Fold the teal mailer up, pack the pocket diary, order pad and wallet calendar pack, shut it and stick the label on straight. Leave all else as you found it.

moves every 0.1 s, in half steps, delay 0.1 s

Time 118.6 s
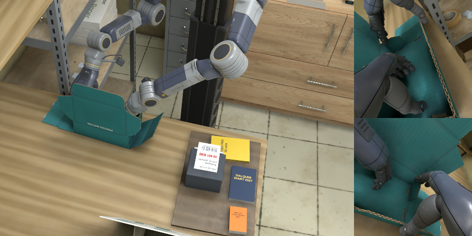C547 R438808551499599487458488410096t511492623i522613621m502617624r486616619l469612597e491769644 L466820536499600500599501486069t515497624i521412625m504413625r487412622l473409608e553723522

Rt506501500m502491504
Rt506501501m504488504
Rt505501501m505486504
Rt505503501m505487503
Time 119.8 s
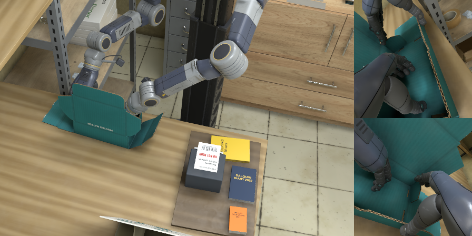C547 R438808551498599487459488410096t508493623i522613621m499615624r486616619l469612597e491769644 L466820536499600500599501486069t515497624i521412625m504413625r487412622l473409608e553723522

hold
hold
hold
R500514502
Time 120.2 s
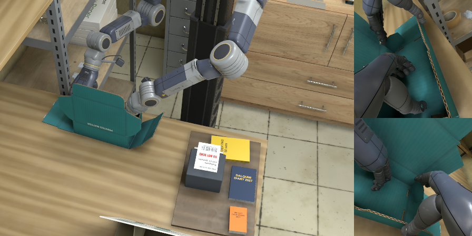C547 R438808551498599488458488410096t507494623i522613621m498616623r485616619l469612597e491769644 L466820536499600500599501486069t515497624i521412625m504413625r487412622l473409608e553723522

R502512504
hold
Rt508499500m509500500
Rt512498501m509499501
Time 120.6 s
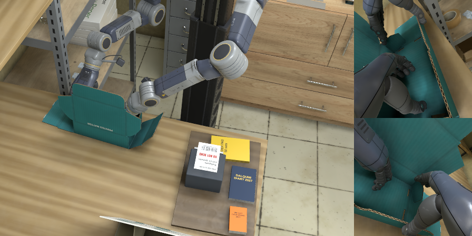C547 R439808551499599488458489410096t506495623i522613621m498617623r485616619l469612597e491769644 L466820536499600500599501486069t515497624i521413625m504413625r487412622l473409608e553723522

Rt512498501m509498501
R500510500t500499500m509491503
Rt494501499m506486504
Rt492501499m501484504
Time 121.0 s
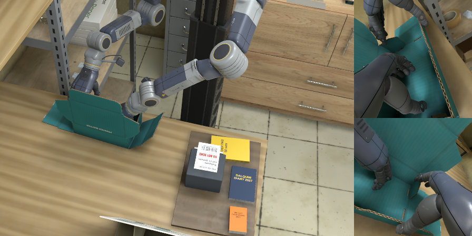C547 R439808551499599488458489410096t516492623i522613621m510621622r486616619l469612597e491769644 L466820536499600500599501486069t515497624i521413625m504413625r487412622l473409608e553723522

Rt495501500m494485504
Rt498500500m491485504
Rm491489504
Rt509496501m492491504
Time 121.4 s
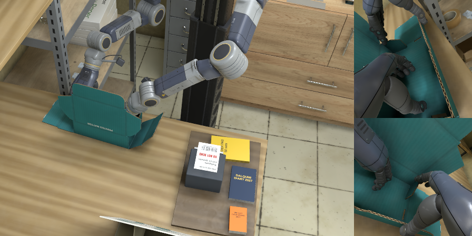C547 R439808551499599488458489410096t510492623i522613621m505614624r486616619l469612597e491769644 L466820536499600500599501486069t515497624i521413625m504413625r487412622l473409608e553723522

Rt512504502m492494504
Rt510506501m495496503
Rt500506500m500498501
Rt494504499m507499500
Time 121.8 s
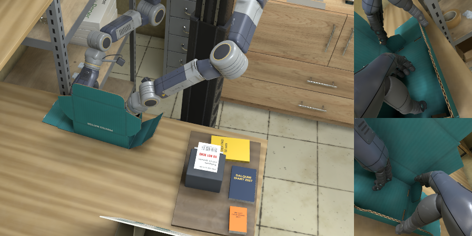C547 R439808551499599488459488410096t520495624i522613621m498616625r485616619l469612597e491769645 L466820536499600500599501486069t515497624i521413625m504413625r487412622l473409608e553723522

Rm509500498
Rt496503500m509499498
Rt498503500m509496499
Rm506490502
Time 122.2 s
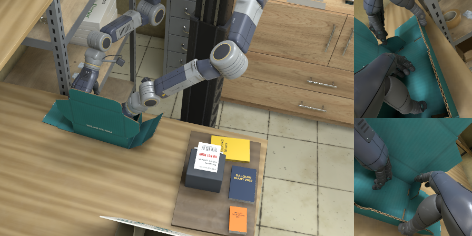C547 R439808552499599489458489410096t514496623i522613621m507622621r486616619l469612597e491769644 L466820536499600500599501486069t515497624i521413625m504413625r487412622l473409608e553723522

hold
hold
hold
hold
